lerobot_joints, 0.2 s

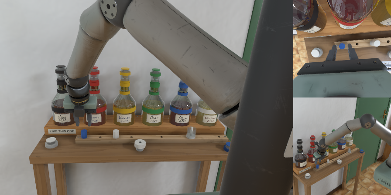R joints -54 52 -20 84 3 32 43, 565 396 827, 34 -1 -94, -3 -100 0, 34. Torso joints 496. Base. Camera -205 273 1228, 92 -14 -35, -13 -99 6
{"j1.pos": -54.3, "j2.pos": 51.9, "j3.pos": -19.8, "j4.pos": 84.0, "j5.pos": 2.9, "j6.pos": 31.9, "j7.pos": 43.2, "grip.pos": 31, "t1.pos": 496.4, "forward.pos": 0.0, "left.pos": 0.0, "turn_left.pos": 0.0}

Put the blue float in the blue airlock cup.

{"j1.pos": -54.3, "j2.pos": 52.5, "j3.pos": -19.7, "j4.pos": 83.9, "j5.pos": 3.0, "j6.pos": 31.1, "j7.pos": 43.3, "grip.pos": 31, "t1.pos": 496.4, "forward.pos": 0.0, "left.pos": -0.2, "turn_left.pos": 0.0}
